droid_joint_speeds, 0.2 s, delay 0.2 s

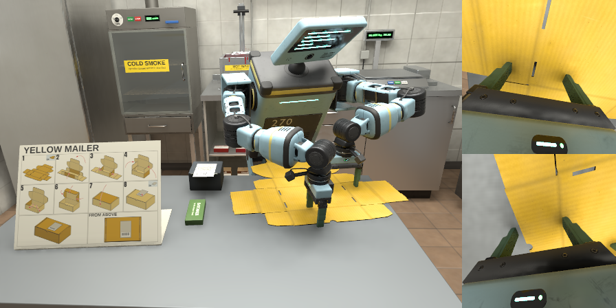R joints 113 16 -86 59 -94 91 -41, 625 -118 17, -8 1 -100, -99 9 9, 90. L joints 123 22 -101 104 -91 79 -104, 466 55 17, 0 -1 -100, -10 -99 1, 104. Torso joints 349. Base. Camera 1451 -527 583, -91 16 -37, 19 98 -4

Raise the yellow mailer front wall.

[0.00, 0.00, 0.00, 0.00, 0.00, 0.00, 0.00, 0.18, -0.06, -0.01, -0.03, -0.03, -0.06, -0.04, -0.01, 0.06, -0.001, 0.000, 0.000, 0.00]
